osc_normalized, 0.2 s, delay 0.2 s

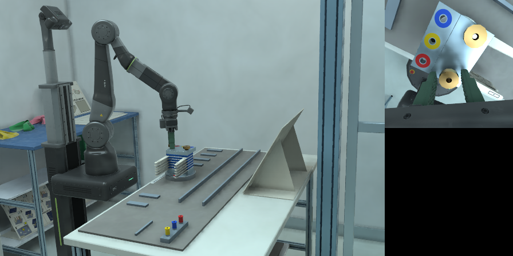R 386 64 146, 0 -1 -100, 55 -84 0, 37. Base. Camera 1189 -1470 585, -41 89 -21, 91 41 -4

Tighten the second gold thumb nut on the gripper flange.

[-0.003, 0.003, -0.002, 0.001, 0.003, 0.660, 0.33, 0.000, 0.000, 0.000]
